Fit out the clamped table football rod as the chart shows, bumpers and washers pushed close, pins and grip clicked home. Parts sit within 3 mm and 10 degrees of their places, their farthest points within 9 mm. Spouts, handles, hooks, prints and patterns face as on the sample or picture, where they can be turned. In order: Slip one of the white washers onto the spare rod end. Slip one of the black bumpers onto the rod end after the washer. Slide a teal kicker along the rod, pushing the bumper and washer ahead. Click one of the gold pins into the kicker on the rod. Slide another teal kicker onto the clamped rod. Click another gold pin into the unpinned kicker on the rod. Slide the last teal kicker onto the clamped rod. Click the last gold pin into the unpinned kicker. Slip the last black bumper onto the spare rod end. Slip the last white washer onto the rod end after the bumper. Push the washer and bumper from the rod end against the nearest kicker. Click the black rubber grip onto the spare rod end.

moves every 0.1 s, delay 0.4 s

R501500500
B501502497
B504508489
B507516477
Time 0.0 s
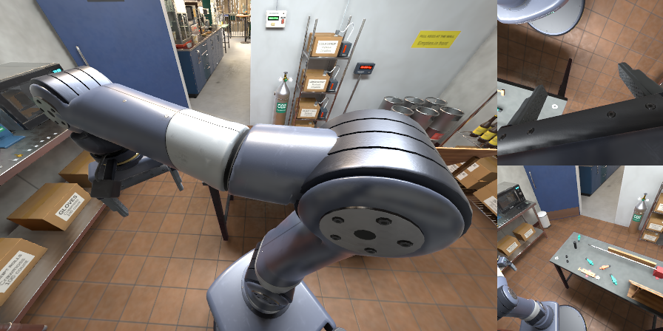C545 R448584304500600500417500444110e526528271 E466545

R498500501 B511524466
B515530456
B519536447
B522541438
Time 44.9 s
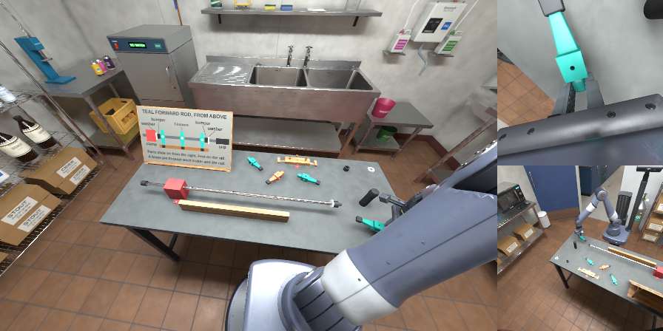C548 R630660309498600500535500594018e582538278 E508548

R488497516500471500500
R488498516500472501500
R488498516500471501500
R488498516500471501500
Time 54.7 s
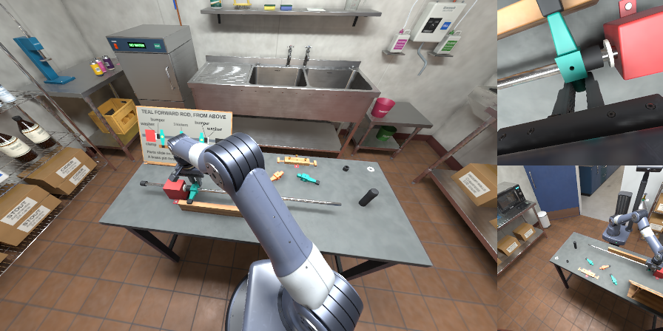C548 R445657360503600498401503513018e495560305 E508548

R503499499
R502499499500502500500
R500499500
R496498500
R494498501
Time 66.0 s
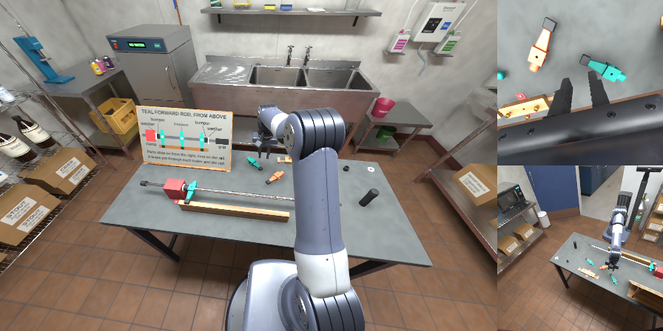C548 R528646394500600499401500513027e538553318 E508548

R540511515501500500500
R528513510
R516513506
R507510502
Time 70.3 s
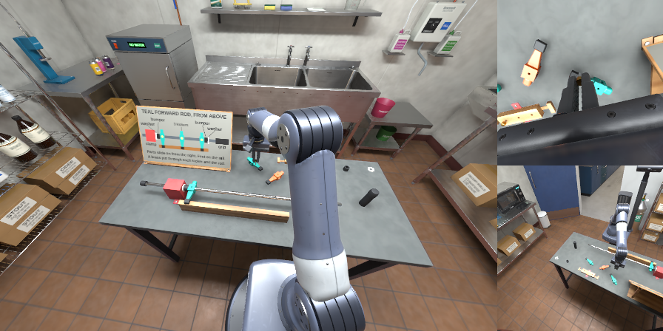C548 R507644383501600500401501513008e528548309 E508548

R450492475
R451492476
R451492475
R450492475
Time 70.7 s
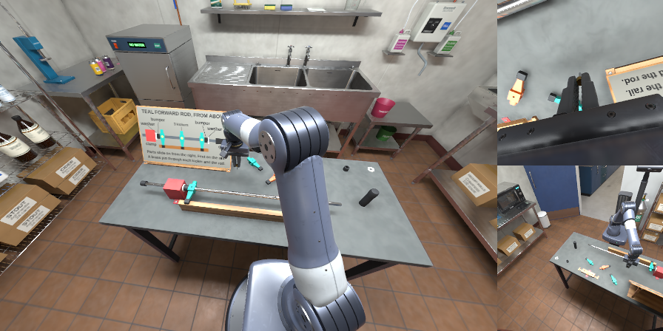C548 R485641373501600500401501512008e519546304 E508548

R450492476
R454494477
R458497478
R468503483
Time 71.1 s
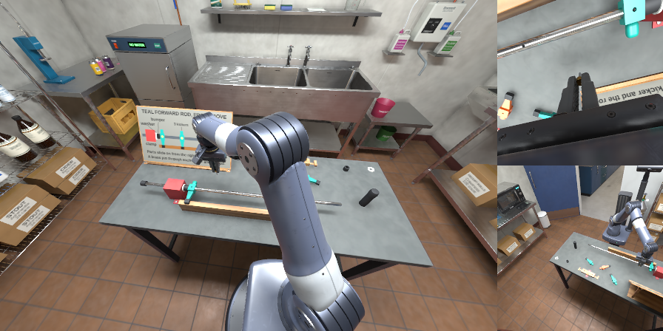C548 R463638363501600500401501513008e510547299 E508548

R478509489
R490510495
R498509498
R501505499
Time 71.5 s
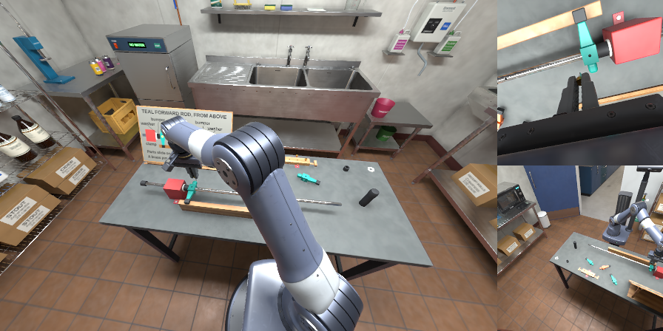C548 R445638354501600500401501512008e501550297 E508548

hold
hold
hold
R501501500
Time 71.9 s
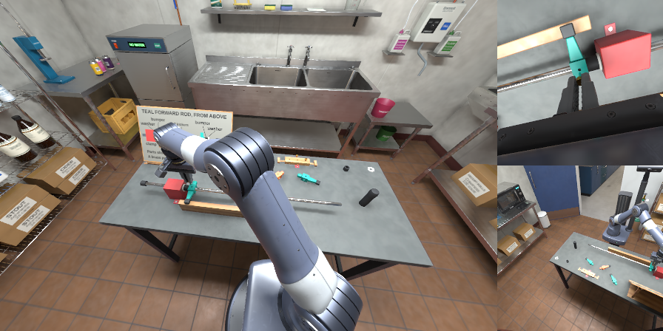C548 R442641353500600500401501512008e499552297 E508548

R501502500501501501500
R501503500
R501504499
R501505499
R501504499
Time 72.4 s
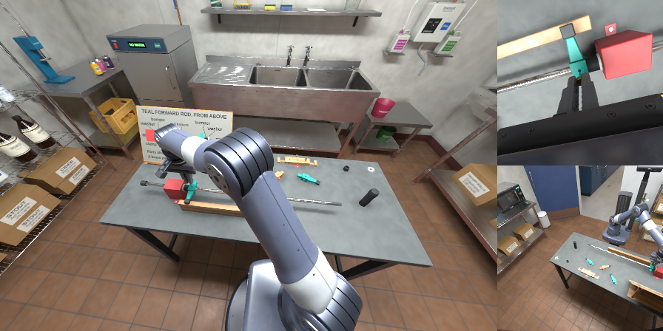C548 R442642353500600500401500513008e499552297 E508548

R502504500
R502504500
R501506499
R501507499
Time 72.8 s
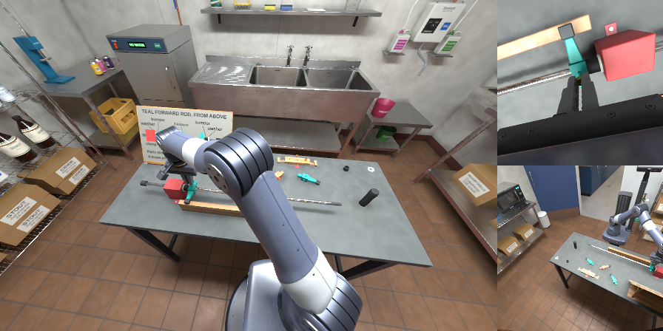C548 R442644353500600501401500513008e499552297 E508548

R501508499
R501510500
R501511500
R501511500
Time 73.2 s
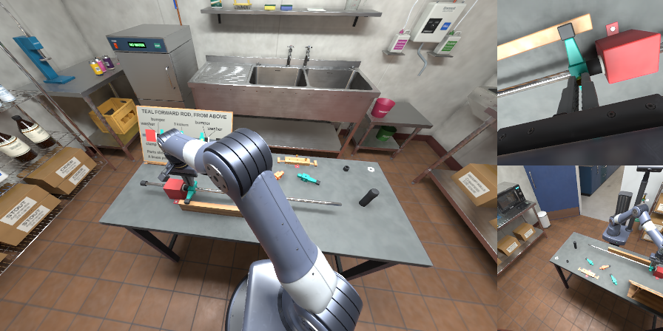C548 R442647353500600501401500513008e498553298 E508548

R501513500
R501512500
hold
hold
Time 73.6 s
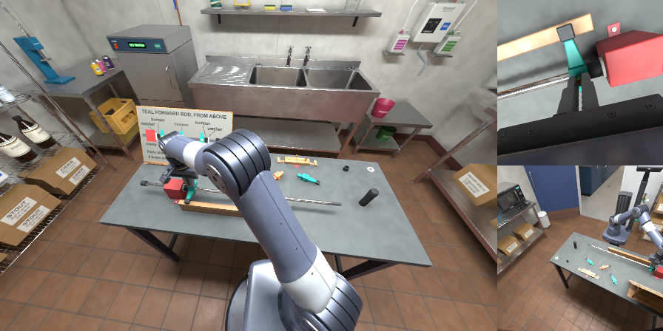C548 R442649353499600501401499513008e497554299 E508548

R501509500
R501511500
hold
hold
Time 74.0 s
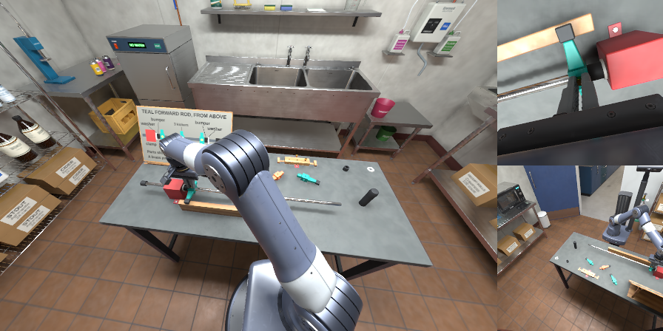C548 R442650353499600501401499513008e497554299 E508548

R501510500
R501507500
R501504500
R501501500
R501499500
R501497500
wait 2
R501497500501500500517
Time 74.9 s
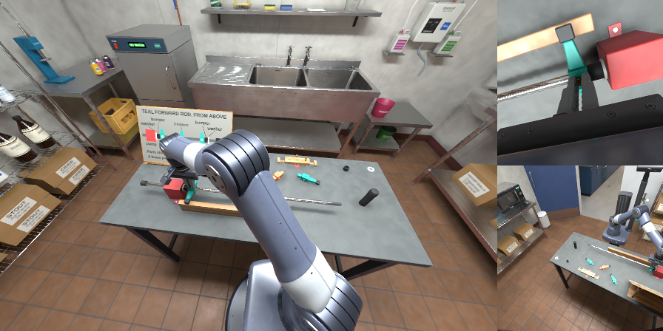C548 R442650353500600500401500513008e497554299 E508548

hold
hold
R501499499
hold
hold
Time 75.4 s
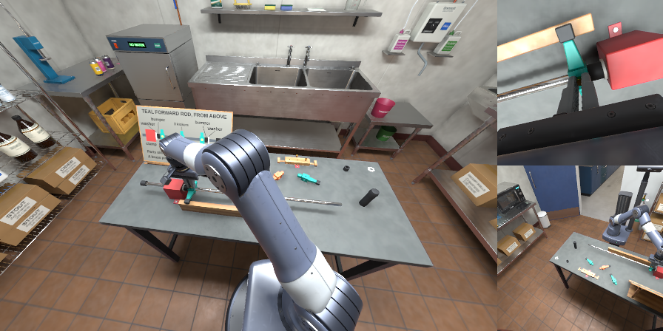C548 R442650353500600501401500513017e498554298 E508548

R501497499
R501493499
R504489503500499500500
R510486508500497500500
R519486517500494500519
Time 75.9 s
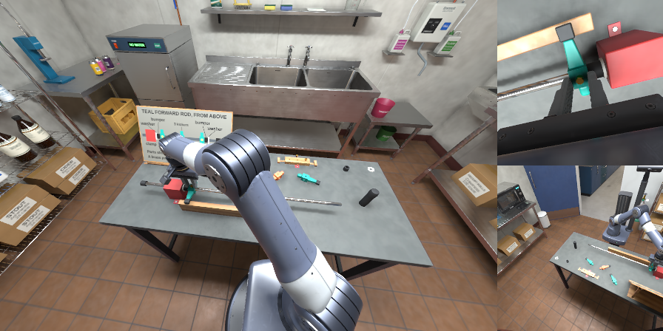C548 R442649353500600501401500513025e498554298 E508548

R528488525500491500500
R534491531499489500500
R537494533499487500500
R539496535500487500500
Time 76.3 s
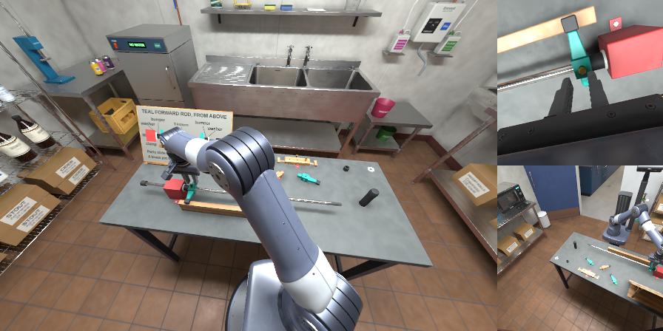C548 R446644357500600501400500509028e501552299 E508548

R539497535501487500500
R539499536500487500500
R539500536500487499500
R539503535500487499500
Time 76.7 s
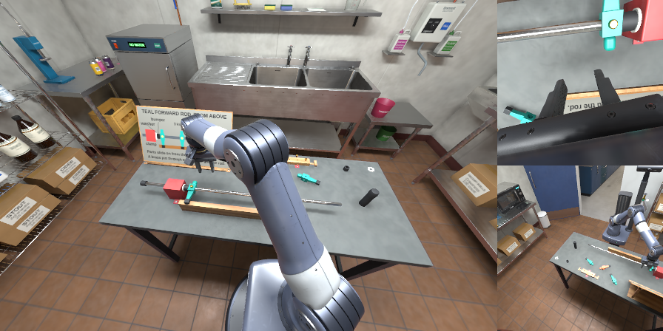C548 R462641371499600500400499490044e508552305 E508548

R538506534500487500500
R537511534500487500500
R536516532501487500500
R535521531501487500500
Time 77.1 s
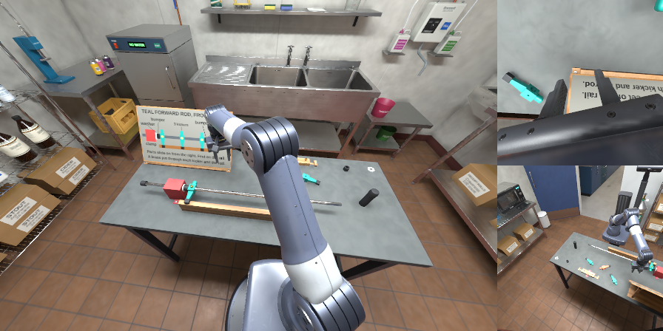C548 R479642387500600500404500471044e514556314 E508548

R533522530500487500500
R529523526500487499500
R522521519501489500500
R514518512501491500500
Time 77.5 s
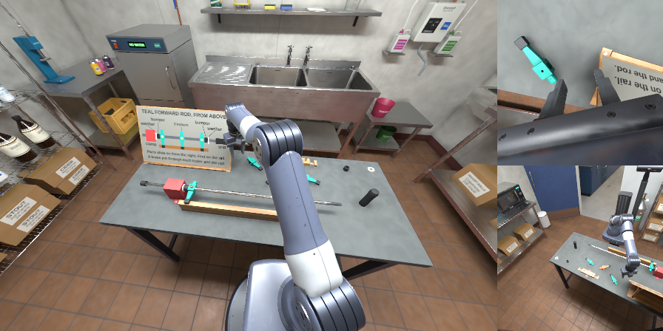C548 R494649401499600500412499453044e520565323 E508548

R507512505501494500500
R502507500500496500500
R501502499
hold
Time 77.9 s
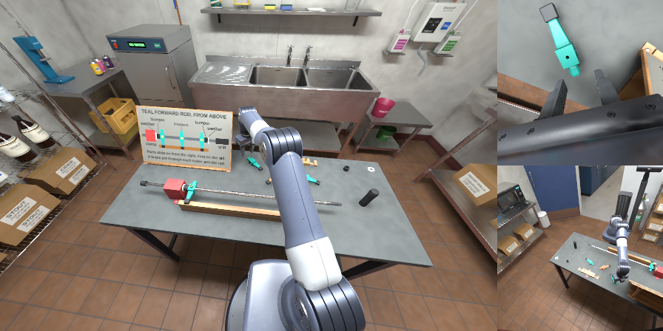C548 R504658410500600499421499439044e524575331 E508548

hold
hold
R501502499501500500500
R501507499
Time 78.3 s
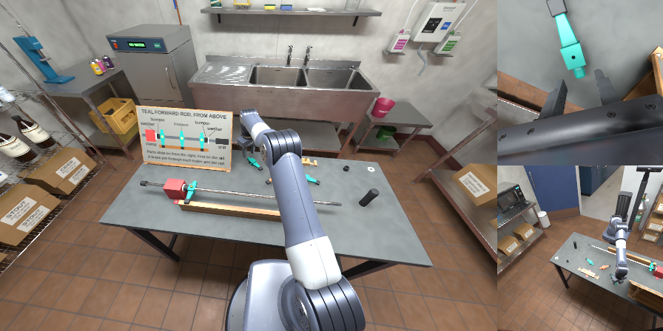C548 R504660410500600499423499436044e524576332 E508548

R501513498
R501517498
R501515499
R501512499
R501508499
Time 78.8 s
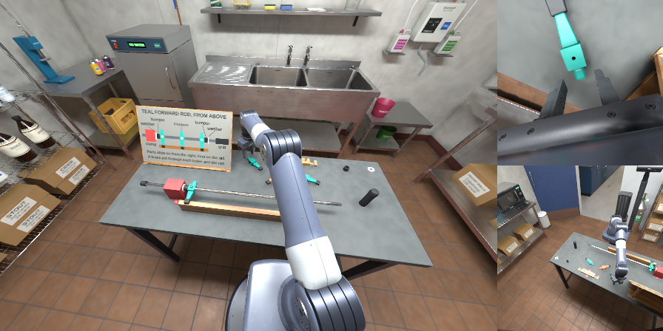C548 R504664410500600500423500436044e524577332 E508548

R501503499
hold
hold
R501499499500499500460
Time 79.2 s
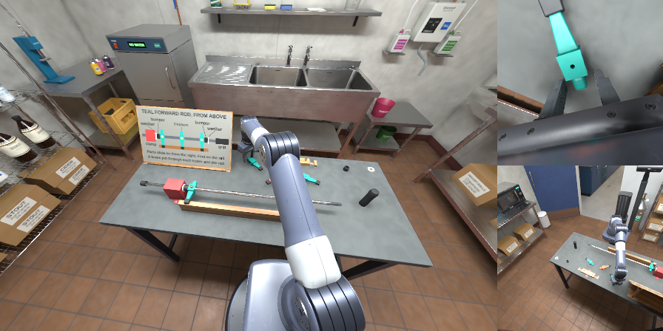C548 R505670410500600500423500436044e524579333 E508548

R501499499500499500460
R500499499500500500460
hold
hold
hold
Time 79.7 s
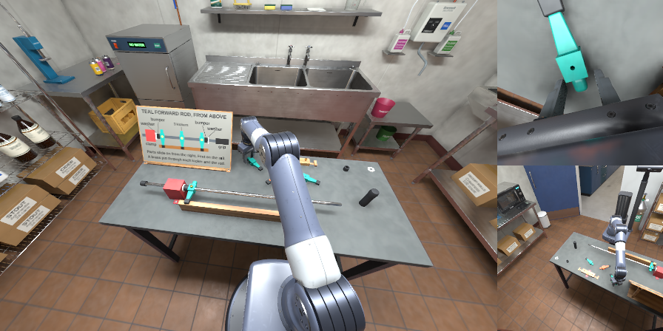C548 R505670410500600500424500435037e524579333 E508548

hold
hold
R501495499
R502490499
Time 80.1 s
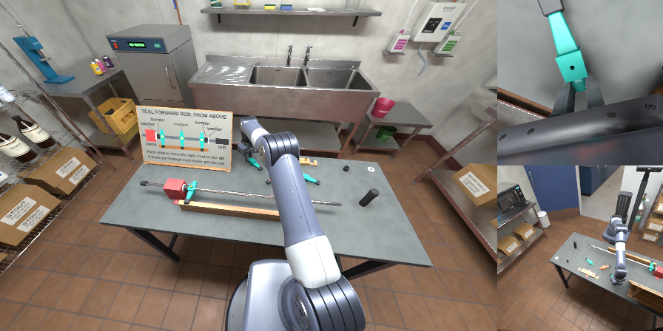C548 R504670410500600500424500435018e524579333 E508548

R505484497500501500500
R510480493500502500500
R521480485500504499500
R531482479500506499500
R539485474500508500500
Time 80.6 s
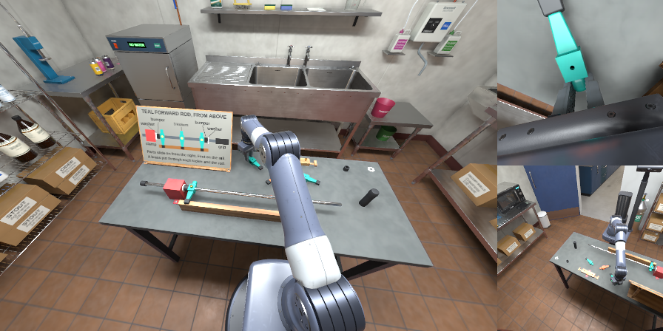C548 R505666410500600500423500436018e524577332 E508548

R544487470499510500500
R546489467499510500500
R546489468499510499500
R546489468499510499500
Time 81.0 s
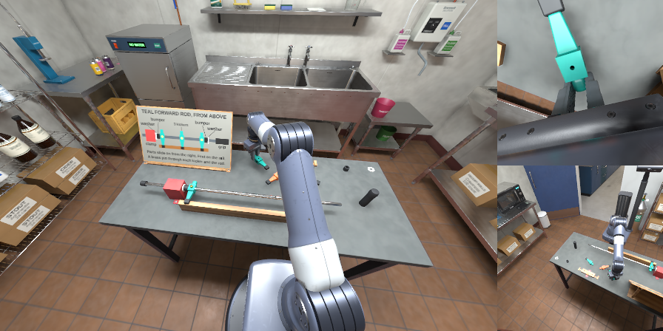C548 R517659402500600500418500442018e531564325 E508548

R546489468499510499500
R546489468500510500500
R545489469500510500500
R546489468499510499500
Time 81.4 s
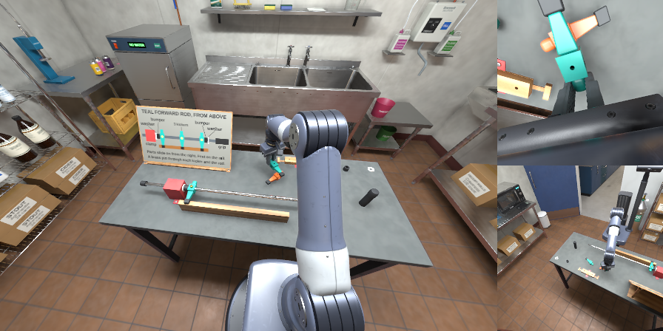C548 R536655388501600499410500456018e540551316 E508548

R546489468499510499500
R545489469499509500500
R546489468499510500500
R546490468499510499500
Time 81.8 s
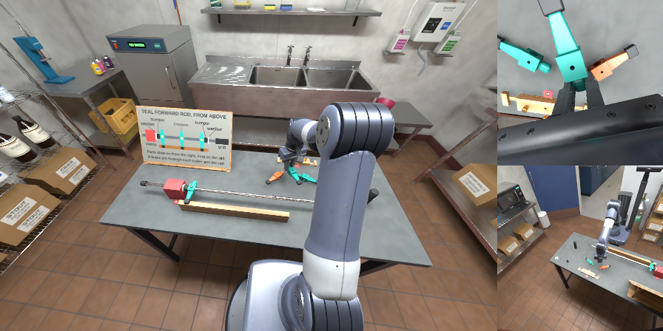C548 R556650375501600499405500470018e549543305 E508548

R545490469499510499500
R545490469499510499500
R544493470499509499500
R542502471499509500500
